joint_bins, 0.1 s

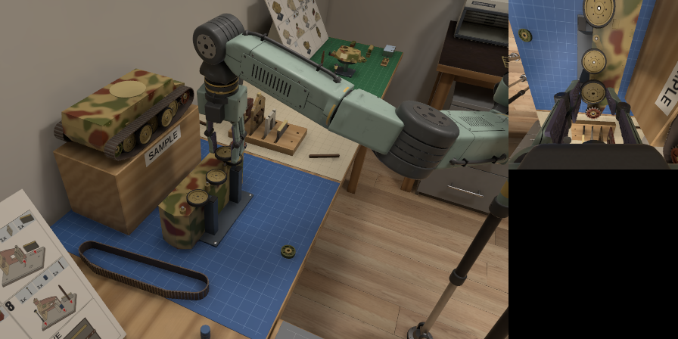R joints -52 104 83 70 -107 -100 -105, 806 145 161, -1 -9 -100, 99 -10 0, 43. Torso joints 617. Base. Camera 589 814 667, 17 -76 -63, -97 -25 4

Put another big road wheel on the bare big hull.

127 128 128 130 129 129 128 72 128 128 128 128
